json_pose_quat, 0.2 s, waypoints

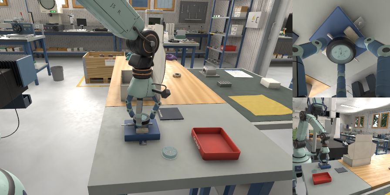R 397 161 62, 0 0 -100, -98 -18 0, 64, tips 0 -39 147, 34 20 147, -35 20 147. Base. Camera 295 -351 376, 20 89 -41, 98 -21 2
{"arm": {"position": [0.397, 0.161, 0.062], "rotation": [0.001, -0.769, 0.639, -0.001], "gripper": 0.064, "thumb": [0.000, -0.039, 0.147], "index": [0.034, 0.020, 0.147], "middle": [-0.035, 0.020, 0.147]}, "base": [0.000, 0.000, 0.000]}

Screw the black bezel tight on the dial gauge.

{"arm": {"rotation": [0.001, -0.768, 0.640, 0.000], "gripper": 0.054, "thumb": [0.000, -0.034, 0.147], "index": [0.029, 0.017, 0.147], "middle": [-0.030, 0.017, 0.147]}}
